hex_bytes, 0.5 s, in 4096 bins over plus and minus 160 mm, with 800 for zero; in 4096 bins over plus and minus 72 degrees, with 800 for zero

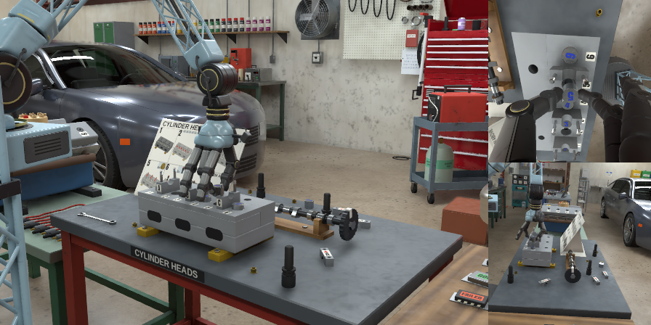R -68 351 1339, 0 100 0, -63 0 -78, 24, tips 0 -23 175, 30 99 175, 0 24 177, -30 99 175. Camera 524, 0 21 98, 100 0 0

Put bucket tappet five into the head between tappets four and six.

7FF7FD84E800800800F03800800800800800800800800800800800800
